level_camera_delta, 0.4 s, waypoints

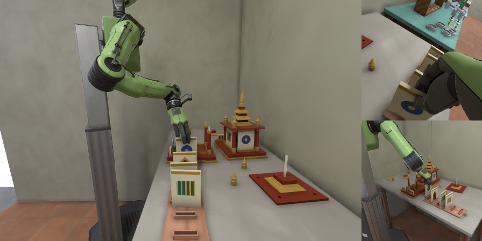R 15 204 636, 18 98 0, 10 -2 -100, 3, tips 15 39 124, 24 57 125, 6 56 125, -10 37 62. Base. Camera 354, -1 19 98, 100 3 0

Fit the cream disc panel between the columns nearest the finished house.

R551450576502449508497t502522491i498491496m500489495r500500500 B500500500
